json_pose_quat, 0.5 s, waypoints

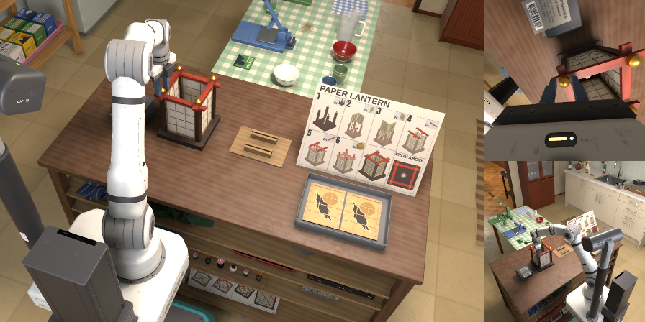R 596 156 223, 0 0 -100, 96 -28 0, 31. Base. Camera -476 -407 1282, 63 16 -76, 31 -95 6
{"arm": {"position": [0.596, 0.156, 0.223], "rotation": [0.001, 0.799, 0.601, -0.001], "gripper": 0.031}, "base": [0.000, 0.000, 0.000]}

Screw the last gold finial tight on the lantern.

{"arm": {"position": [0.595, 0.156, 0.222], "rotation": [0.001, 0.313, 0.950, -0.001]}}
